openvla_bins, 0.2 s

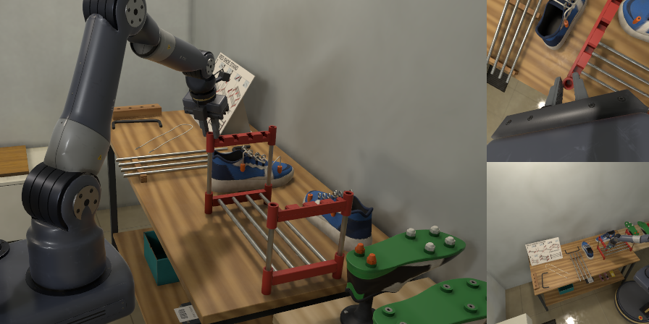R -89 -81 1484, 11 72 68, 92 19 -34, 22. Base. Camera 765, 5 -92 -39

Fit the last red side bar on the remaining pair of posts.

128 130 129 128 128 128 2 128 128 128
